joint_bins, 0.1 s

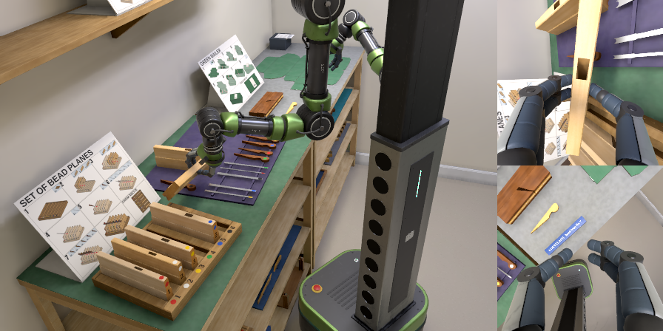R joints 18 -1 120 43 -101 91, 503 -270 219, 34 -6 -94, -18 -98 0, 22, tips 0 -20 146, 12 19 147, -12 19 147. L joints 69 -5 113 8 -109 -48, 313 557 156, 69 16 -70, -65 -29 -70, 19, tips 0 19 144, 12 -17 146, -12 -17 146. Torso joints 830. Base. Camera -811 1113 972, 69 -47 -55, -61 -79 -8

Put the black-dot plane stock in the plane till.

128 128 128 128 128 128 45 128 128 128 128 128 128 128 128 128 131 136 119 120 128 96 7 128 128 128 128 128 128 128 128 128 128 128 128 128
